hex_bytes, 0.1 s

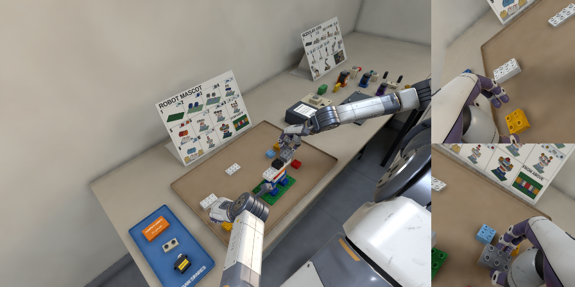R 251 722 719, -13 98 -11, -66 0 75, 26, tips 15 27 124, 24 67 125, 7 68 125, -10 40 60, -21 39 54. L -18 730 405, 0 100 0, 72 0 -69, 48, tips 15 -15 124, 24 -78 125, 6 -78 125, -10 -40 66, -21 -39 59. Base. Camera 784, -5 68 73, 100 8 0

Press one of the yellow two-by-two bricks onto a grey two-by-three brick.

8CD80C6FF7FF8007F5E2B8008008008008008008008008008018077EF800800800800800800800800800804800800800800800800800800800800800800800800800800800800
